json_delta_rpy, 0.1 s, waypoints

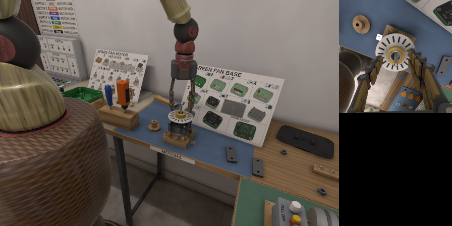R 382 -327 164, 0 0 -100, 34 -94 0, 58. Base. Camera -242 -489 484, 83 28 -48, 33 -94 3

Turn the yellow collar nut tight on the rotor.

{"arm": {"position": {"x": 0.0, "y": 0.0, "z": 18.2}, "rotation": {"roll": 0.1, "pitch": 0.1, "yaw": 0.8}}, "base": {"forward": 0.7, "left": -0.1, "turn_left": 0.0}}
